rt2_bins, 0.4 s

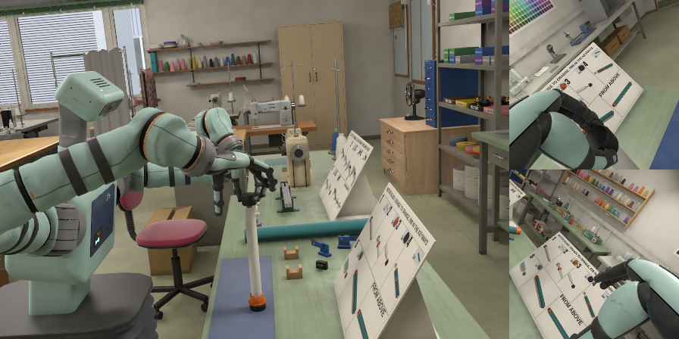R 476 -337 364, 19 34 -92, 88 36 31, 81, tips 13 -10 103, 18 89 104, 3 90 105. L 471 -37 284, -4 -25 -97, -90 44 -8, 27, tips 13 -18 105, 18 -57 106, 4 -58 105. Base. Camera 523 -1207 599, -3 98 -21, 100 1 -8

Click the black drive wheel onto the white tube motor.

0 128 128 128 128 128 128 0 128 128 128 128 128 128 128 128 128 128 128 120 128 128 128 216 128 128 128 128 128 128 128 128 128 128 128 128
